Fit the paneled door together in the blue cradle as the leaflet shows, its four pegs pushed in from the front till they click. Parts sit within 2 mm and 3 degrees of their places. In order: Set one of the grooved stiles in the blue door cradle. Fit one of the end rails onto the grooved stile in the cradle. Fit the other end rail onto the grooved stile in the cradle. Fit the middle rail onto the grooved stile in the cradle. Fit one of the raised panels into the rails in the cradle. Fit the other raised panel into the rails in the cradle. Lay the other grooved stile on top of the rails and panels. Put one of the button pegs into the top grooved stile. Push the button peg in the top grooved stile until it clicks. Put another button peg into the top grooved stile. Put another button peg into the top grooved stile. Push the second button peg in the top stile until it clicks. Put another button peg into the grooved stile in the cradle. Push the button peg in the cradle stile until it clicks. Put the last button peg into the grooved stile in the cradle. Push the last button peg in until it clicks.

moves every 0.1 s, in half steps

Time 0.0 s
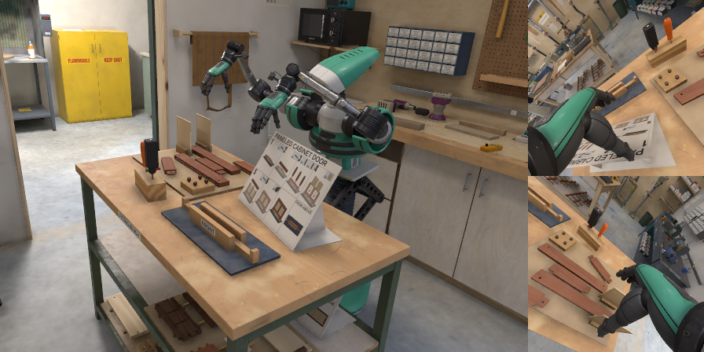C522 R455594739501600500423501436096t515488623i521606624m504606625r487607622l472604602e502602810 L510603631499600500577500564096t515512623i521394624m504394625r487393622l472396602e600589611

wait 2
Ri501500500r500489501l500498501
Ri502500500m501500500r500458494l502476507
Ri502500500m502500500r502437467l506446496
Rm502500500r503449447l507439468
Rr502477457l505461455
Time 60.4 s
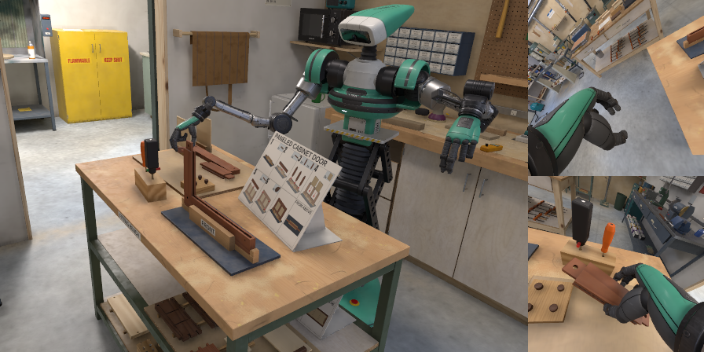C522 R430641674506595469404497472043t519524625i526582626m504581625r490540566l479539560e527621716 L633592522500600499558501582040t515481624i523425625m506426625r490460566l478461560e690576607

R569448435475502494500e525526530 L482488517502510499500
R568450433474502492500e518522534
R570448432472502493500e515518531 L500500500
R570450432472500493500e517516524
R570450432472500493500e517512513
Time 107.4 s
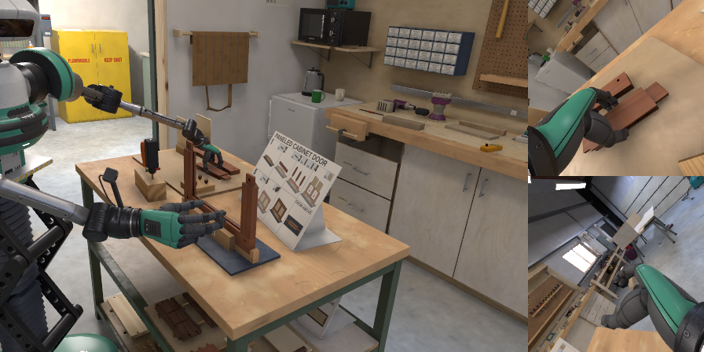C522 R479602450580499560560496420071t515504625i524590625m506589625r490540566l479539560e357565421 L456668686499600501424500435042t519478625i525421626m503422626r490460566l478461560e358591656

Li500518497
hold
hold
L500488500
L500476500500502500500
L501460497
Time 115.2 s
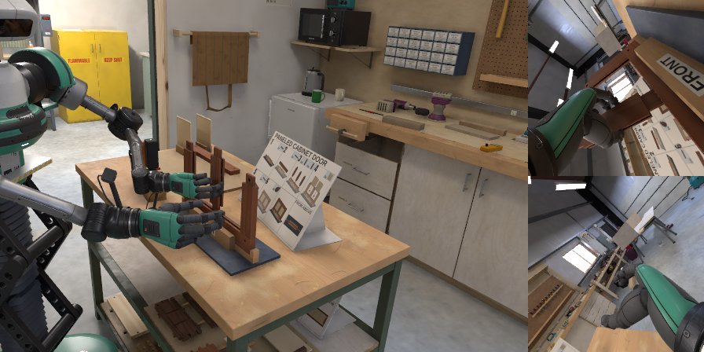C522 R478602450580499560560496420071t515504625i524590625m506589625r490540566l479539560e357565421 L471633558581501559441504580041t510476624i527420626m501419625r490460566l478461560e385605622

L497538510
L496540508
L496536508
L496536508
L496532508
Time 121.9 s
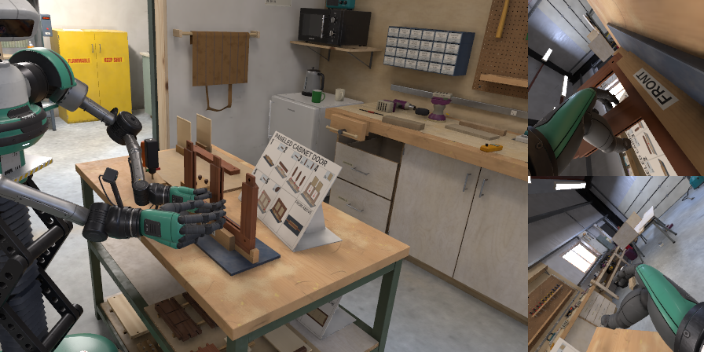C522 R479602450580499560560496420071t515504625i524590625m506589625r490540566l479539560e357565421 L471644558580500560440495580073t516496625i525407626m505407626r490460566l478461560e384608619

Lm501503500
hold
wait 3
L492500496
L484500489
L471496478
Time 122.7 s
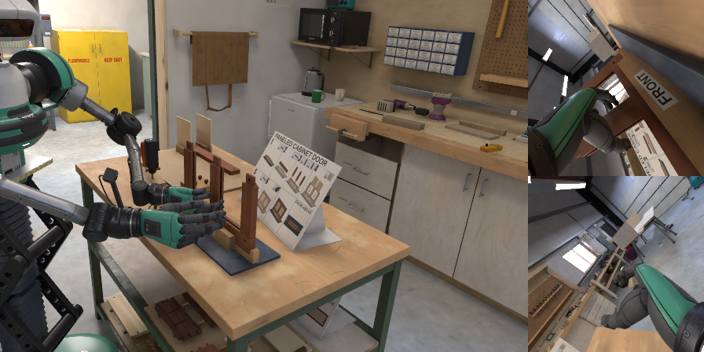C522 R479602450580499560560496420071t515504625i524590625m506589625r490540566l479539560e357565421 L470644557580500560440495580070t515495625i524410626m506410626r490460566l478461560e384609618

L463490472498498501500
L468490475
L485494486
L497498497
hold
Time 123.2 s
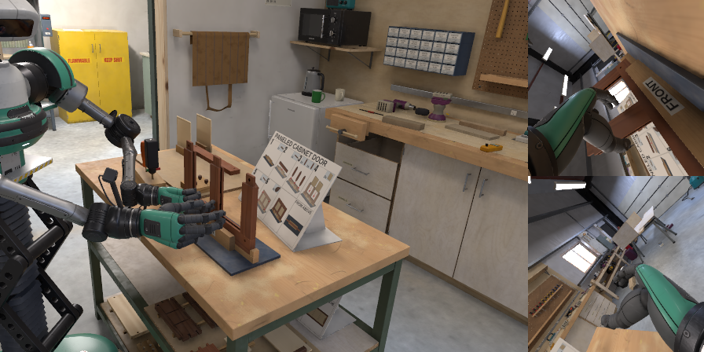C522 R479602450580499560560496420071t515504625i524590625m506589625r490540566l479539560e357565421 L464642552580501560440496580070t515495625i524410626m506410626r490460566l478461560e383610617

hold
hold
L492472488496498499500t500498500i500501500m500503500e509492495
L485442475492494501500t500493500i500506500m500508500
L488416472486492503500t500489500i500510500m500512500
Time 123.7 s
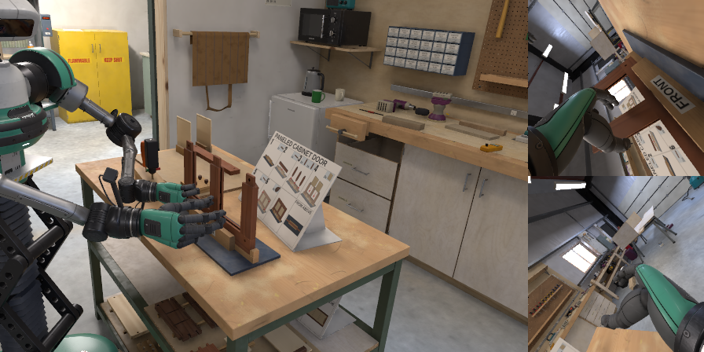C522 R479602450580499560560496420071t515504625i524590625m506589625r490540566l479539560e357565422 L463636549579503562438498579066t515493625i524412626m506413626r490460566l478461560e385609616

L497402478484490501500t500489500i500510500m500512500
L502394489480488503500t500490500i500511500m500511500e521480489
L502394499478486503500t500492500i500505500m500506500e522478490
L499394515476484504500t500498500i500506500e518478496
L496398531473482503500t500501500i500502500m500501500e512480504
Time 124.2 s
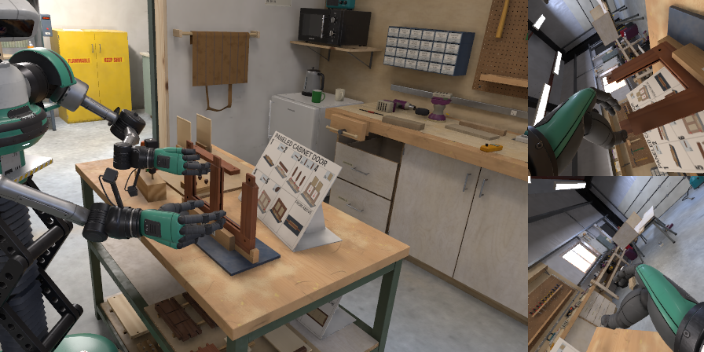C522 R479602450580499560560496420071t515504625i524590625m506589625r490540566l479539560e357565421 L462613547572516568431509572039t515480625i524425626m506427626r490460566l478461560e389604614

L491404547472480503500t500495499i500506499m500504499r500500499l500500499e509480514
L488410559470480504500t500498500i500501500m500501500l501500500
L486418572470478506500
L483428582470478506500i500499500m500498500
L481440589472478503500
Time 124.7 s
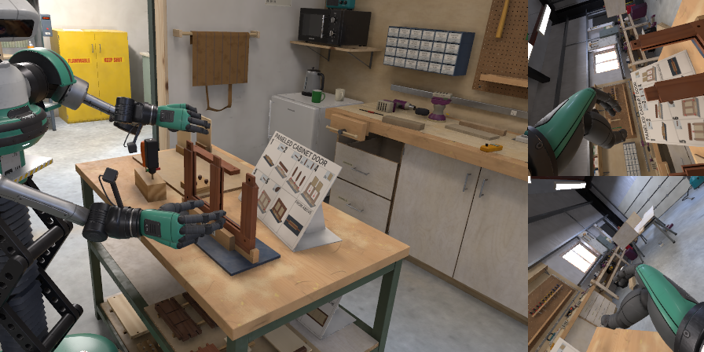C522 R479602450580499560560496420071t515504625i524590625m506589625r490540566l479539560e357565421 L458588565557540572418524551035t515478625i524428626m506429626r490460566l479461559e390600620

L481450595472480503500
L481458599474480505500e478484554
L480466602474480505500e472482556
L478474604476480504500
L478480604478480503500
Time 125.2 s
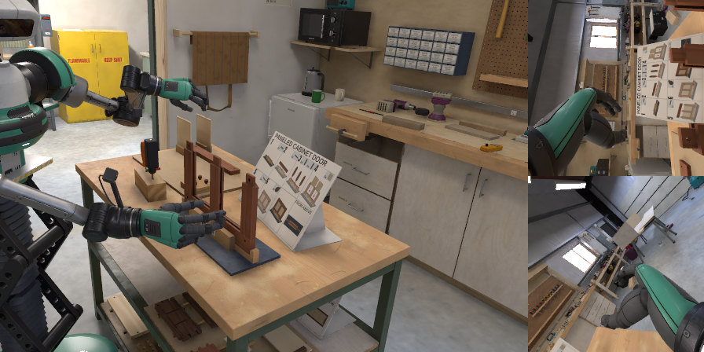C522 R479602450580499560560496420071t515504625i524590625m506589625r490540566l479539560e357565421 L452578589544558568410531531035t515478625i524428625m506428625r490460566l479461559e382596635

L477486607478480503500
L477492607478482503500
L478498609480482503500
L478502609480482503500
L477504607480484503500
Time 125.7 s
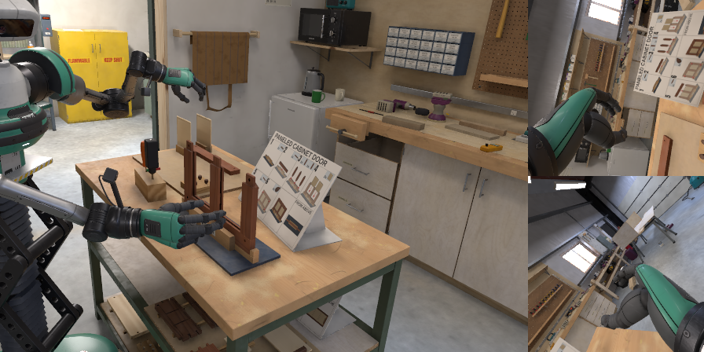C522 R479602450580499560560496420071t515504625i524590625m506589625r490540566l479539560e357565422 L446577617531573561406533509035t515478625i524428625m506428625r490460566l479461559e365593651

L477506607481484500500
L477508607483484499500
L477512607483484499500
L475516608484484501500
L475520608484484501500
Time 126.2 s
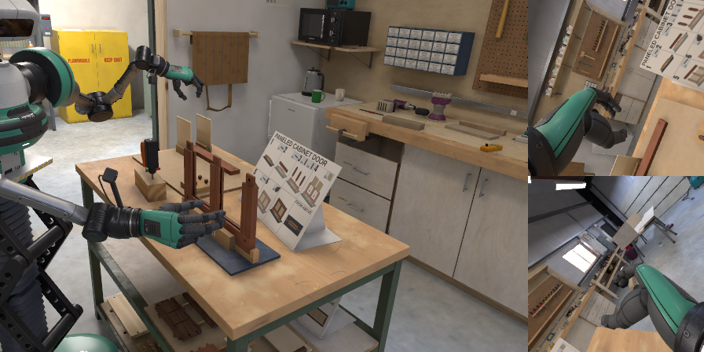C522 R479602450580499560560496420071t515504625i524590625m506589625r490540566l479539560e357565421 L439580648522584550406532489035t515478625i524428625m506428625r490460566l479461559e348600654

L476522610485484499500
L477522607485486499500
L476524605485486501500
L476526605485486501500
L476530605487486498500
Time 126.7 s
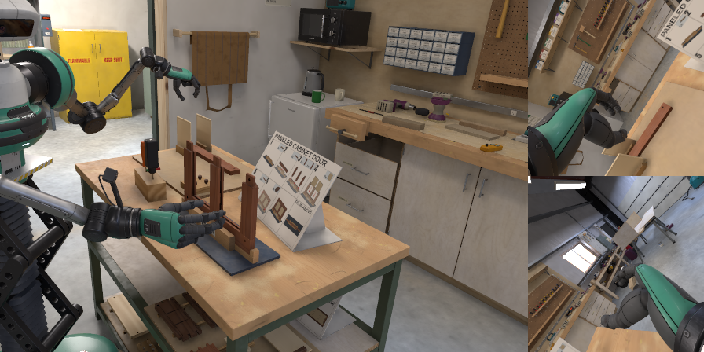C522 R479602450580499560560496420071t515504625i524590625m506589625r490540566l479539560e357565421 L432586674517590540408529473035t515478625i524428625m506428625r490460566l479461559e342609649

L478530603487488498500
L478532603487488498500
L478532603487488498500
L475534601489488498500
L477536601489488498500
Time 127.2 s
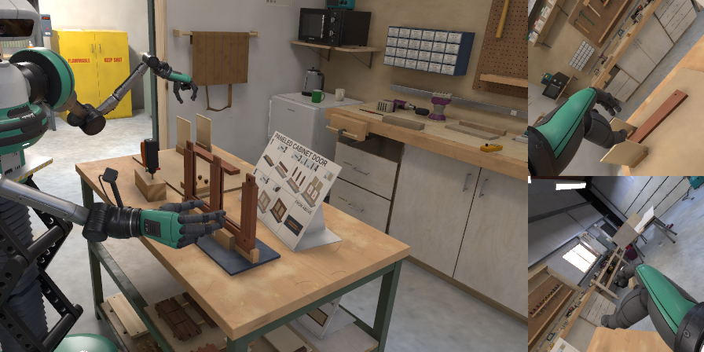C522 R479602450580499560560496420071t515504625i524590625m506589625r490540566l479539560e357565421 L425596704515595528413526459035t515478625i524428625m506428625r490460566l479461559e341610649

L476540599489488498500
L478542598490490497500
L478544598490490495500
L478544598490490495500
L479546594492490496500
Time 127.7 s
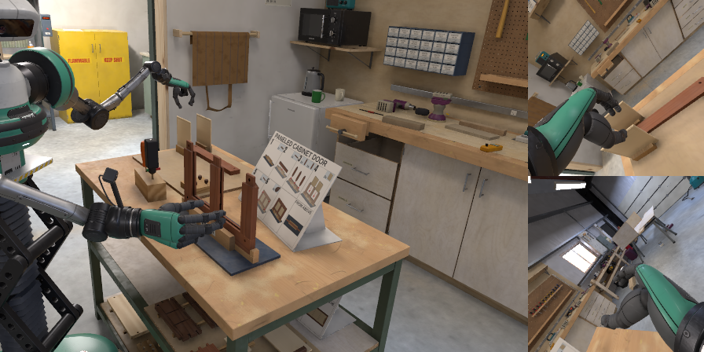C522 R479602450580499560560496420071t515504625i524590625m506589625r490540566l479539560e357565421 L419608730516597518418523448035t515478625i524428625m506428625r490460566l479461560e344605652

L480544589492490496500
L483546573493492498500
L487544555496494499500
L494540532
L497530516502498499500
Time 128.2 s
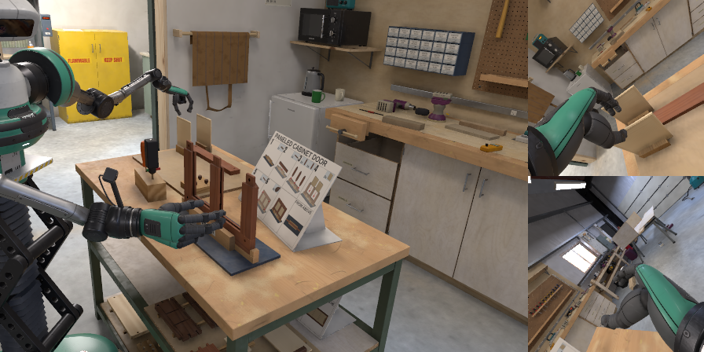C522 R479602450580499560560496420071t515504625i524590625m506589625r490540566l479539560e357565421 L415619747517598513422521442035t515478625i524428625m506428625r490460566l479461560e348596657

L500518506
hold
L500500500500500500500
hold
L499500498
L497512497500498500500
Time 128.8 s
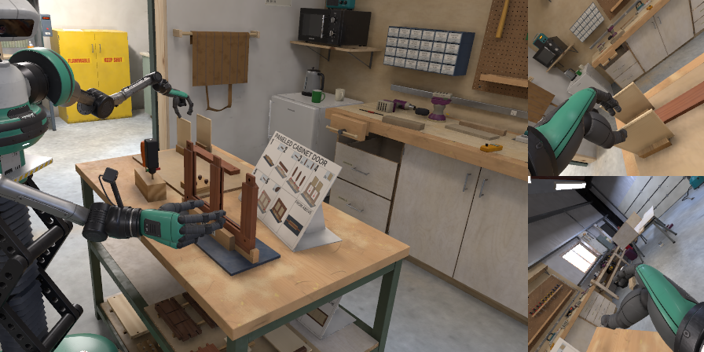C522 R479602450580499560560496420071t515504625i524590625m506589625r490540566l479539560e357565422 L415623748517598513422522441035t515478625i524428625m506428625r490460566l479461560e348596657

L494528494
L494538496501498497500
L497540499
L500538500500500500500
L502532499
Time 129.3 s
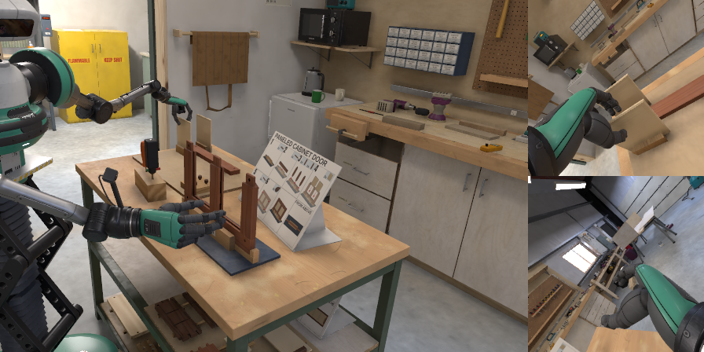C522 R479602450580499560560496420071t515504625i524590625m506589625r490540566l479539560e357565422 L414632747518597514423523440035t515478625i524428625m506428625r490460566l479461560e347601654

L500518500
hold
L500498500
hold
Lt500496500i500503500m500503500
Lt500494500i500505500m500505500
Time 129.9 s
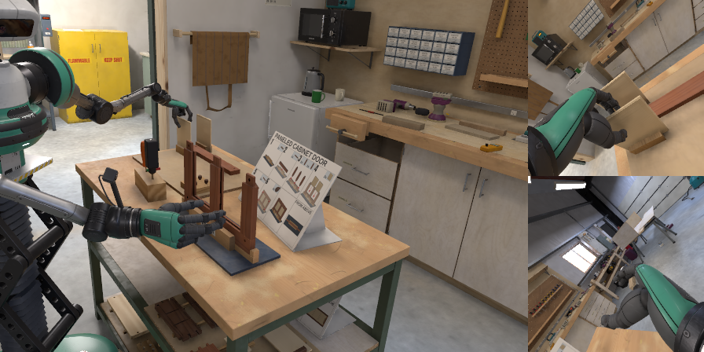C522 R479602450580499560560496420071t515504625i524590625m506589625r490540566l479539560e357565422 L414634747518597514423523440034t515478625i524429625m506428625r490460566l479461560e347601654

Lt500494500i500505500m500505500
Lt500495500i500505500m500505500
Lt500495500i500505500m500505500
Lt499495500i500505500m500505500
Lt499495500i500505500m500505500
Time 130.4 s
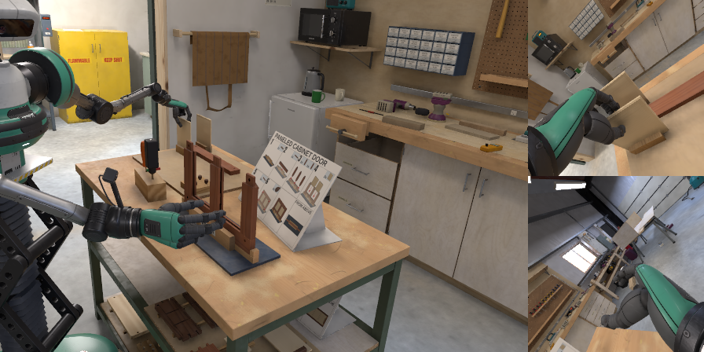C522 R479602450580499560560496420071t515504625i524590625m506589625r490540566l479539560e357565422 L414634747518597514423523440017t515469625i524437625m506437625r490460566l479461560e347601654

Lt500495500i500505500m500505500
Lt500495500i500505500m500505500
Li500506500m500505500
Lt501492497i499504498m500503498
Lt503476490i498510495m500509494r500500498l500500498
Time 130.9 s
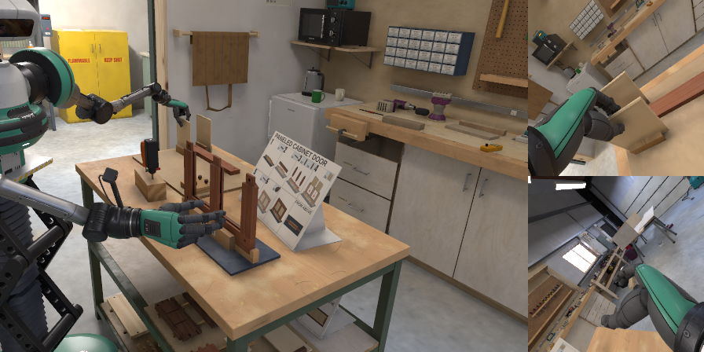C522 R479602450580499560560496420071t515504625i524590625m506589625r490540566l479539560e357565422 L414634747518597514423523440009t515466625i524442626m506442626r490460566l479461560e347601654

Lt505463481i496516492m499515491r500500497l500500497
Lt505461479i496519491m499518490
Lt505463480r500500497l501500497
Li498520491r500500497
Ll501499498
